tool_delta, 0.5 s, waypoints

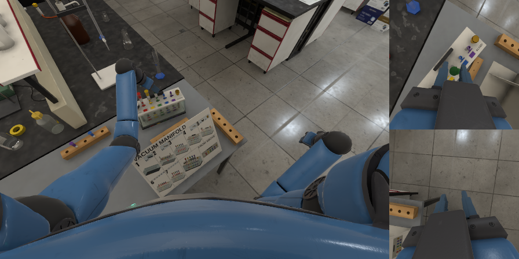R 507 660 295, 28 88 39, 81 0 -58, 36. L -214 638 595, 26 90 36, 82 -1 -57, 30. Base. Camera 885, 0 88 48, 100 0 0

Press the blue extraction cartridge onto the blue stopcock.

R500499499 L517492453501499500500 B500500500
